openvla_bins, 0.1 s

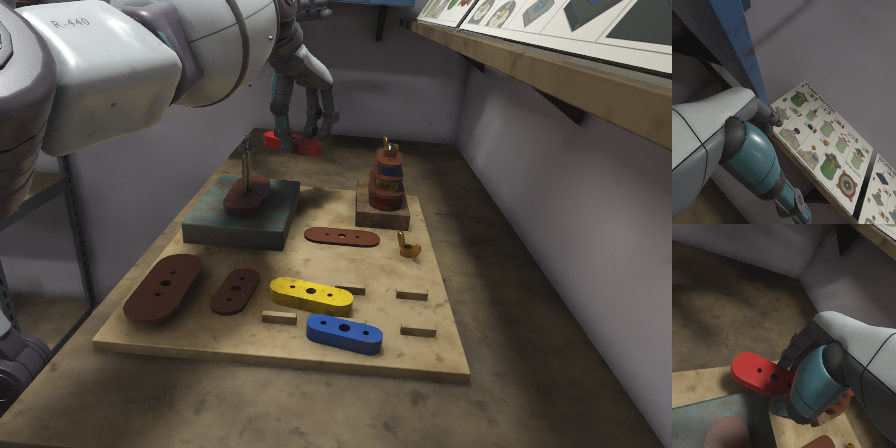R -62 -149 793, -9 89 46, 66 -29 69, 38, tips 21 26 153, 30 84 155, 6 85 154. L -76 -379 839, 70 28 -66, -67 56 -48, 119, tips 21 13 152, 30 -130 154, 6 -130 154. Camera 350, 7 -90 -43

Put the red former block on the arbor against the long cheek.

125 125 121 127 139 134 49 128 128 128 128 128 128 128 128 128 128 128 128 128 128 128 255 128 128 128 128 128 128 128 128 128
